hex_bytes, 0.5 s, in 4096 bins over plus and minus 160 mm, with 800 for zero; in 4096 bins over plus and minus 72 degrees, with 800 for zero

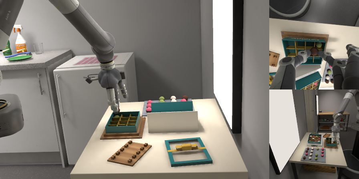R -118 423 1221, 8 99 8, 8 -8 99, 21, tips 0 -23 176, 30 109 169, 0 21 178, -30 109 169. Base. Camera 515, -2 28 96, 100 9 0

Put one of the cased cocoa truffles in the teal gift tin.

86A746961801805826F5E8008008008008008008008008008007EA808800800800
